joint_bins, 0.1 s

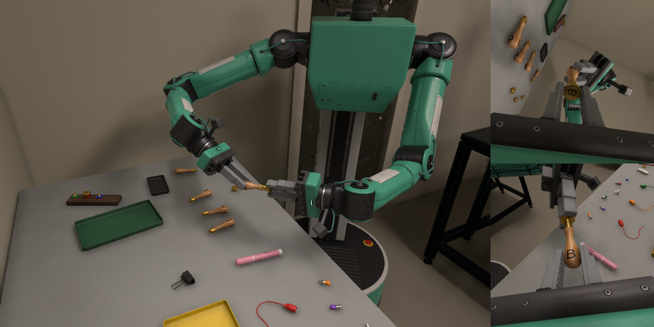R joints 34 65 -38 100 -62 53 -72, 599 -305 163, 31 81 -50, 95 -26 17, 23. L joints 45 -9 -33 58 -82 72 -154, 619 -227 163, -25 -96 -9, 20 -15 97, 24. Torso joints 666. Camera 1377 -167 642, -87 -15 -47, -17 99 0

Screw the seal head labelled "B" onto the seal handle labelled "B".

128 128 128 128 128 128 128 0 128 128 128 128 128 128 127 101 128
